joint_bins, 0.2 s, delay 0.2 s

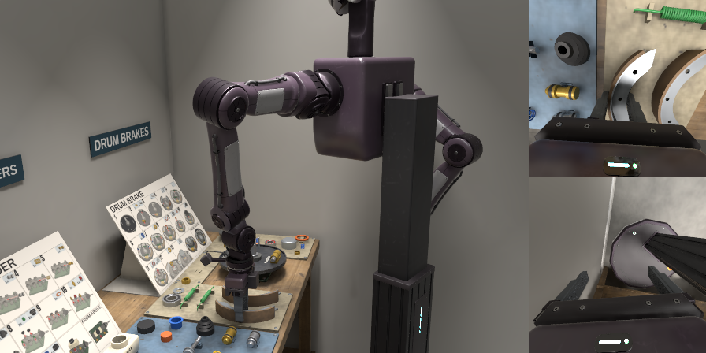R joints -56 1 1 92 0 -36 136, 26 -233 727, 0 -1 -100, -71 71 -1, 110. L joints 47 96 -124 114 -14 -19 121, 119 426 879, 0 -1 -100, 49 -87 0, 32. Torso joints 923. Base. Camera -675 1167 1502, 67 -70 -24, -73 -68 -2

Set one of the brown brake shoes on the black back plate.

128 128 128 128 128 128 128 255 133 144 144 149 104 121 134 52 128 128 128 128
